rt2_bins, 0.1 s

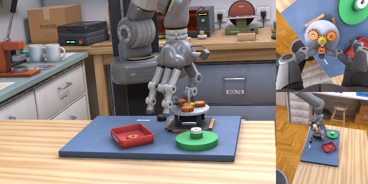R 591 74 90, 0 0 -100, 65 -76 0, 25, tips 0 -26 158, 30 95 176, 0 22 160, -30 94 176. Camera 1838 -117 445, -97 6 -25, 8 99 -8

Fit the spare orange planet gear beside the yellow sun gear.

0 128 128 127 128 128 128 237 128 128 128 128 128 128 128 128 128 128 128 128
